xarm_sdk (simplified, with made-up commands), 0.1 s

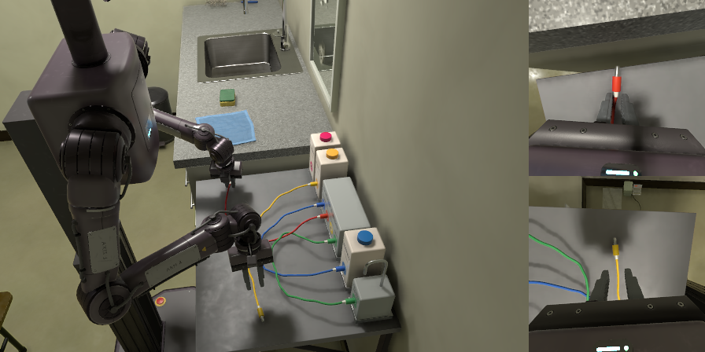R 342 -209 87, 4 -26 -97, -99 -14 0, 26. L 295 277 14, 6 25 -97, 98 -22 0, 14. Base. Camera 337 -855 1057, 6 74 -67, 99 -12 -5
right.set_servo_cartesian([342.1, -209.3, 86.6, -180.0, -15.0, -82.2])
right.set_gripper_position(198)
left.set_servo_cartesian([295.2, 277.0, 14.1, 180.0, -14.6, 77.4])
left.set_gripper_position(106)
base.move(0.0, 0.0, 0.0)

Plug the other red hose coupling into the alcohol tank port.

right.set_servo_cartesian([342.2, -209.2, 86.6, -180.0, -15.0, -82.2])
left.set_servo_cartesian([294.9, 286.2, 13.6, 179.9, -15.3, 78.9])
left.set_gripper_position(101)
base.move(0.1, 0.0, 0.0)
